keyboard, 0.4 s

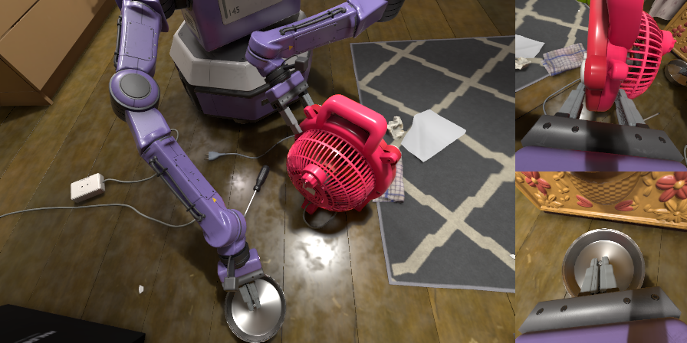R -79 668 29, 22 72 -66, -95 0 -32, 7. L 75 518 446, 48 67 -57, -76 0 -64, 55. Camera 720, -9 86 50, 99 10 0

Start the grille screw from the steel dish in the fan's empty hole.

R> a3 r39 w25 i1 q1 l6 x6 L> x39
